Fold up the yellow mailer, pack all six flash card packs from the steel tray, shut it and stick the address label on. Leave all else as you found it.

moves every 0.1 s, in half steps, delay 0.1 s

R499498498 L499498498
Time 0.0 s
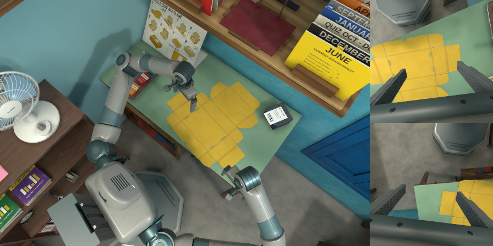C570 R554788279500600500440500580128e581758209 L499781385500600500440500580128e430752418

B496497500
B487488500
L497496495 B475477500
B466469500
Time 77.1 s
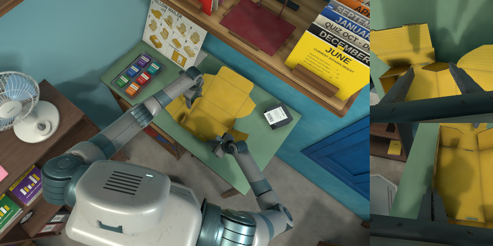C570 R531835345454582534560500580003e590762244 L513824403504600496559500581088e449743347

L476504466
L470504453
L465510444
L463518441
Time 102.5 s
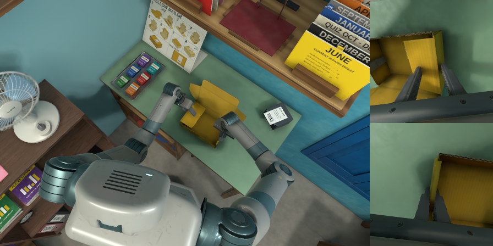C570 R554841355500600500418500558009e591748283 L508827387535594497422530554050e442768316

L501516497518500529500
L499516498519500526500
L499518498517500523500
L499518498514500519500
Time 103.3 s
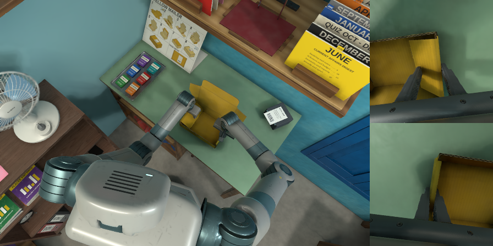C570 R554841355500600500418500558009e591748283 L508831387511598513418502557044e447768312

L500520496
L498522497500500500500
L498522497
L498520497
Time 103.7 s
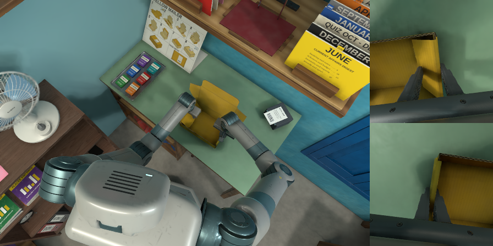C570 R554841355500600500418500558009e591748283 L508834387510598514418500557043e447768312

R496498500 L498518497
L496520498
L496520498500500500495
L494518499
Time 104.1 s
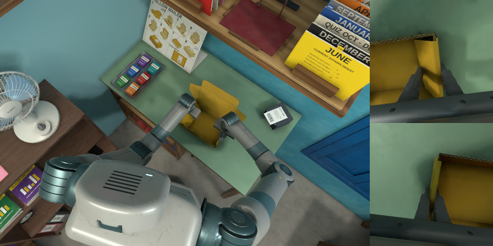C570 R554841355500600500418500558009e591748283 L508836387510598514418500557043e447768312

L496512500500500500490
L492508503499500498490
L492506503499500498490
L489502505499500498490
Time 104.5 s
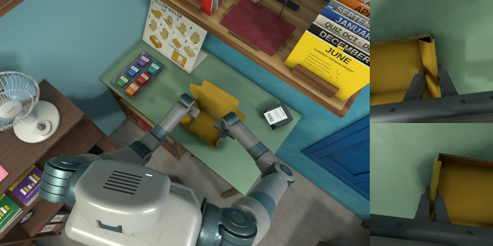C570 R554841355500600500418500558009e591748282 L506838388509598515418499557024e446768312

L490500504500500500490
L487498506500500500490
L487496506497500502491
L490496504491500508492
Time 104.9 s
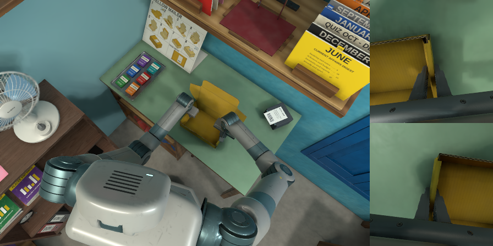C570 R554841355500600500418500558009e591748282 L505838389510599514418500557014e445769313

L494496502482500513500
L499494498477500517497
L501494497477500517500
R496500500 L501494497
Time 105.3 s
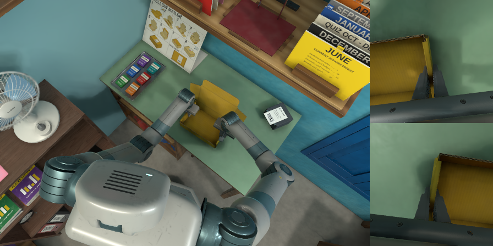C570 R554841355500600499419500558009e591748283 L504838389504600506418500558010e448765318

L501494497490498506500
hold
hold
hold
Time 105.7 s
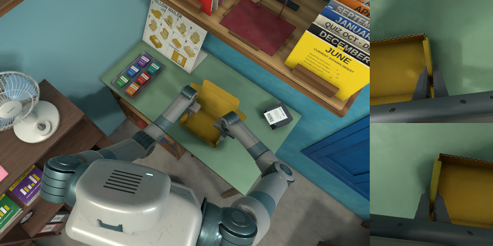C570 R554841355500600500419500558009e591748283 L504837389501600502418500558009e451762322

R494500499501498497490 L501498497
L501500497
R494506499 L501506497
R496512500 L501514497
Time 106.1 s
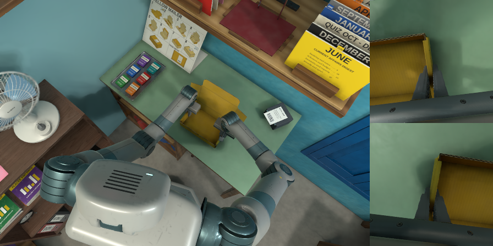C570 R554841355500600500419500558008e591748283 L504838389501600501418500558009e451762322

R496520500502498499500 L501520497
R494524499 L501528497
R494532499 L501536497
R494538499 L501544497497498502495
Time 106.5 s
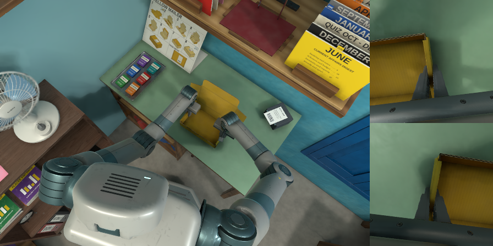C570 R554841355501600500419500558008e590748283 L504838389501600501418500558010e452761323

L501542497
R494536499 L500534496
R494522499 L500522496
R494508499 L500510496
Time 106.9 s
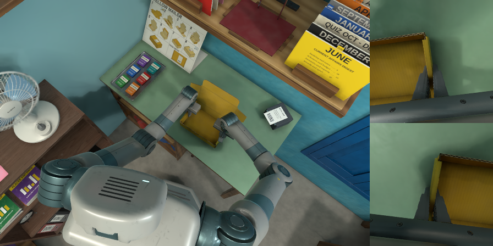C570 R554842355501600501419500559009e589748283 L505839390500600501418499558009e453759324

R494506499 L500508496
R494504499 L500506496
hold
hold
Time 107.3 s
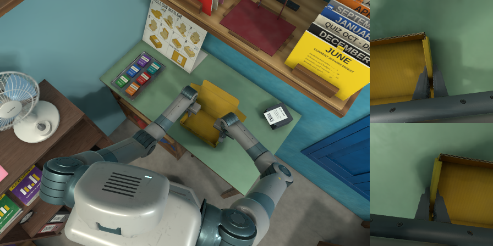C570 R554842355501600501419500558008e590749283 L505839390500600501418500558009e452761323

hold
L502502499498500501514
L504498502
L502496503498502501500
